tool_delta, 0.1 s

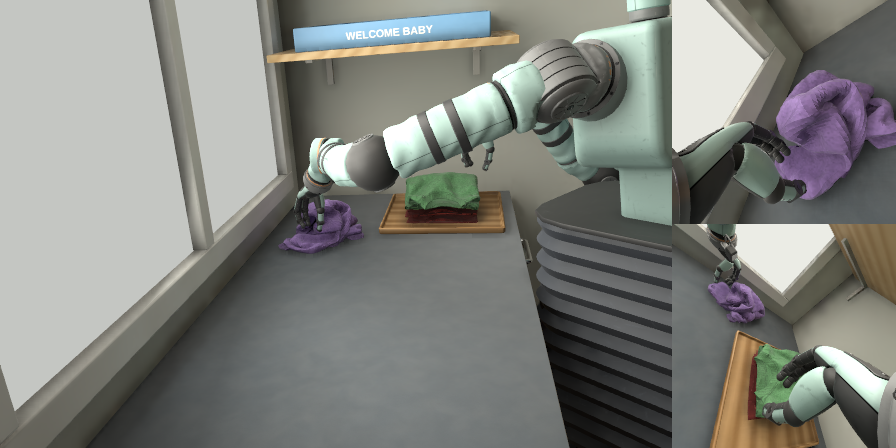R 294 343 1345, -6 100 7, -69 -9 72, 32, tips 12 18 105, 18 62 105, 4 61 105. L -94 447 1318, 0 100 0, 65 0 -76, 35, tips 13 -16 104, 18 -64 105, 3 -64 105. Base. Camera 1290, -3 32 95, 100 9 0

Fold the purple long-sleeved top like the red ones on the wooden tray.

R500500500t500501500i500500500m500500500 L500499519500500499503t500502500i500499500m500499500 B500500500
